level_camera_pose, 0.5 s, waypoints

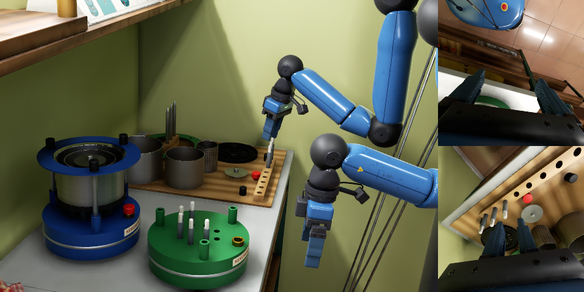R 185 573 1602, -18 98 13, -61 0 -79, 26. L 226 619 1022, -6 100 0, -8 0 -100, 94. Base. Camera 719, 2 36 93, 100 -5 0
R546643651482598513439500421026 L556655505494600500492500400094 B500500500

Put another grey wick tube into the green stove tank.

R547647654483598513438500421026
